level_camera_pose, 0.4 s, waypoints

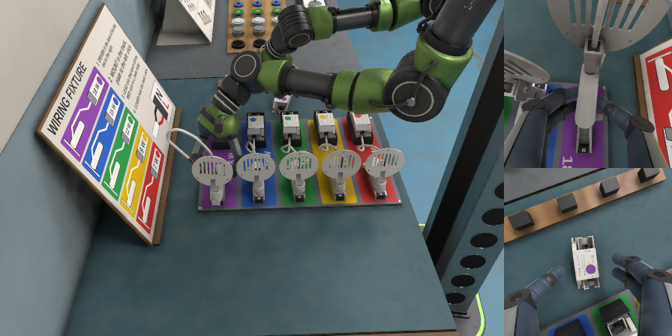R 62 713 1068, 19 95 23, 95 -12 -29, 68, tips 0 -43 145, 12 42 147, -12 42 147. L -98 694 710, -5 82 -57, -100 -5 1, 19, tips 0 17 145, 12 -19 146, -12 -20 146. Base. Camera 764, -2 69 73, 100 3 0
R515678517519595523595488471068t500500500i500500500m500500500 L476673427495582443400495501019t500500500i500500500m500500500 B500500500

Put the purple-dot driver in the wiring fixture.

R515685518519595523595488471055t500507500i500493500m500493500 L476673428495582443400495501004t500472486i500525489m500526488
